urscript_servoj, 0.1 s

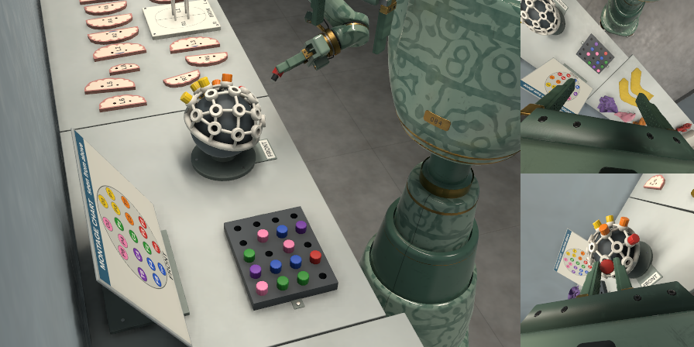R joints 8 78 -116 124 -15 -139 68, 117 -441 1024, 86 -39 -33, -50 -51 -70, 23. L joints 130 -6 -102 63 -88 116 -152, 405 -74 1413, 0 0 -100, 0 100 0, 110. Torso joints 509. Base. Camera 1180 427 1959, -55 -48 -69, -67 74 2
servoj([0.1427, 1.3593, -2.0271, 2.1674, -0.2534, -2.4251, 1.1840]) # right
rq_move(201) # right
servoj([2.2735, -0.1052, -1.7738, 1.1044, -1.5298, 2.0296, -2.6499]) # left
rq_move(0) # left
set_torso([0.509])
set_base([0.000, 0.000, 0.0000])

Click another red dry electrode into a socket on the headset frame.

servoj([0.1238, 1.3907, -1.9907, 2.0362, -0.2827, -2.3572, 1.3344]) # right
rq_move(228) # right
servoj([2.2734, -0.1061, -1.7746, 1.1028, -1.5301, 2.0302, -2.6512]) # left
set_base([0.000, 0.000, 0.0001])
